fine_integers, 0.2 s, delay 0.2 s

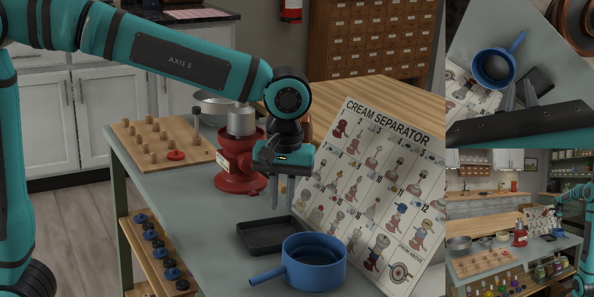R 597 -159 140, 0 1 -100, -88 48 0, 18. Base. Camera 255 -1056 646, 22 90 -38, 97 -24 0
59740,-15899,14001,-15947,27033,78,1799,0,0,0

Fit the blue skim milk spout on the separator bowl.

59575,-18832,10045,-16533,26732,42,1799,17,10,0
